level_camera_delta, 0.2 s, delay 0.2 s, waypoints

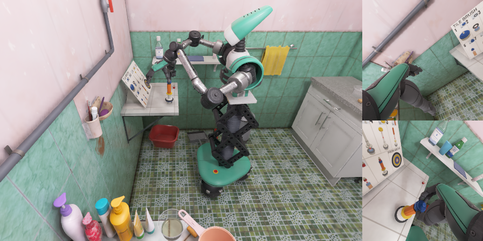R -93 634 1405, -3 100 0, -4 0 100, 28, tips 16 27 124, 24 70 126, 6 70 125, -10 43 56, -22 41 51. L -128 464 1034, 0 100 0, 100 0 2, 96, tips 15 12 123, 21 -106 124, 4 -106 125, -13 -107 122, -28 -104 102. Base. Camera 1660, 0 59 81, 100 -1 0

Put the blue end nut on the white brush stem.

R501500499501546498485t501515496i499490498m500492498r500500500l501499501 L501500501 B500500500
